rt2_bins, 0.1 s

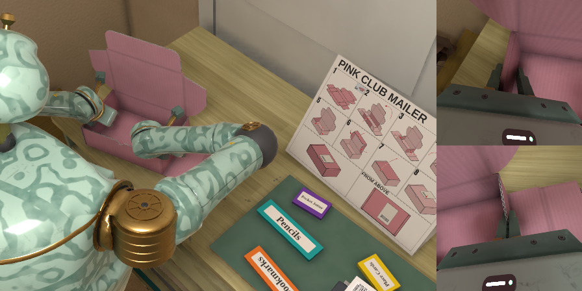R 483 -63 29, 64 -1 -77, -2 -100 0, 2. L 491 175 35, 56 21 -80, 0 -97 -26, 31. Base. Camera -289 -522 1118, 58 25 -78, 41 -91 0

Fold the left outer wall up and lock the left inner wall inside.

0 128 128 128 128 128 128 255 128 129 128 116 127 127 198 128 128 128
